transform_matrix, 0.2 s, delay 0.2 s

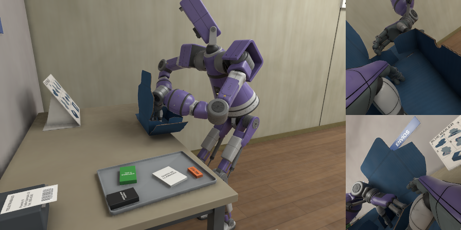R 344 -182 877, 25 95 -18, 93 -19 31, 96, tips 15 -29 113, 21 120 115, 4 123 114, -10 122 112. L 427 -72 816, 0 -1 -100, 17 99 -1, 85, tips 15 4 124, 24 -96 126, 6 -96 124, -10 -41 65. Base. Camera 1020 979 1230, -53 -80 -29, -83 56 -1
right matrix: -0.258 0.933 0.251 0.344 0.242 -0.189 0.952 -0.182 0.935 0.306 -0.177 0.877; gripper: 0.096; thumb: 0.015 -0.029 0.113; index: 0.021 0.120 0.115; middle: 0.004 0.123 0.114; ring: -0.010 0.122 0.112
left matrix: -0.985 0.171 0.004 0.427 0.171 0.985 -0.012 -0.072 -0.006 -0.011 -1.000 0.816; gripper: 0.085; thumb: 0.015 0.004 0.124; index: 0.024 -0.096 0.126; middle: 0.006 -0.096 0.124; ring: -0.010 -0.041 0.065
base: 0.000 0.000 0.000

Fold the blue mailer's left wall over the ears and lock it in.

right matrix: -0.250 0.931 0.265 0.349 0.241 -0.205 0.949 -0.184 0.938 0.301 -0.174 0.876; thumb: 0.015 -0.024 0.116; index: 0.021 0.116 0.117; middle: 0.004 0.119 0.117; ring: -0.012 0.115 0.117
left matrix: -0.985 0.172 -0.004 0.427 0.172 0.985 0.000 -0.070 0.003 -0.001 -1.000 0.808; gripper: 0.084; thumb: 0.015 0.002 0.124; middle: 0.006 -0.096 0.126
